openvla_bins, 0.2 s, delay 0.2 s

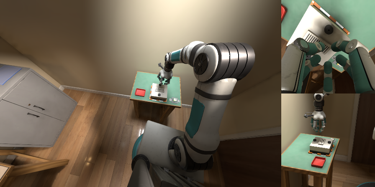R 206 -109 843, 0 51 86, 90 37 -22, 32, tips 0 -24 147, 22 -7 147, 14 19 146, -14 19 146, -22 -7 147. Camera 834, 0 -51 -86

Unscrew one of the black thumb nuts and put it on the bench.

126 126 131 128 150 166 52 128 128 128 128 128 128 128 128 128 128 128 128 128 128 128
